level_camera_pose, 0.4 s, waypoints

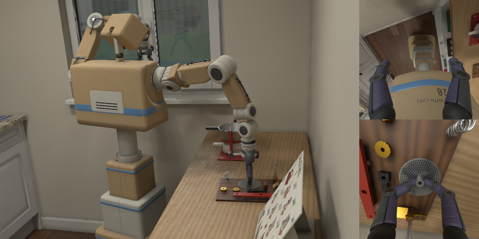R 247 754 1547, 0 100 0, 5 0 100, 12, tips 0 -13 146, 0 15 146. L -210 360 2140, 0 100 0, 87 0 -48, 126, tips 0 75 146, 0 -74 147. Base. Camera 783, -2 29 96, 100 7 0
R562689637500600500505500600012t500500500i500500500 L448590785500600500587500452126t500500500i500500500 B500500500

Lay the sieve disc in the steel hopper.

R562685637500600500505500600000t500520489i500470484
